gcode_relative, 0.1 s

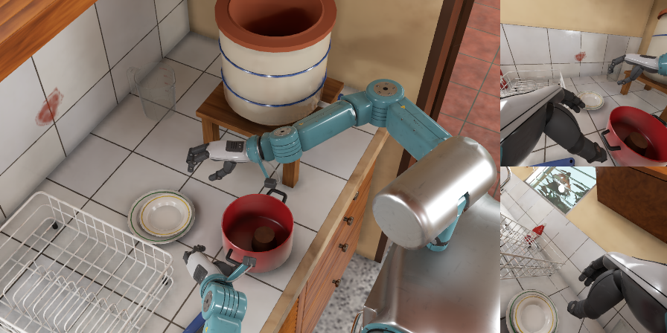R 631 -82 1088, 53 23 -82, 75 33 58, 43, tips 15 17 124, 21 76 126, 4 76 126. L 472 108 1073, 0 -70 -72, -100 0 0, 84, tips 15 3 125, 21 -96 126, 4 -96 126. Camera 47 723 2270, 32 -56 -76, -88 -48 -1

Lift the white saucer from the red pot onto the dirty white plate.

T1 G91 G1 X0.0 Y0.0 Z0.0 A0.0 B0.0 C0.0 S43.0
T2 G91 G1 X0.0 Y0.0 Z0.0 A0.0 B0.0 C0.0 S84.3
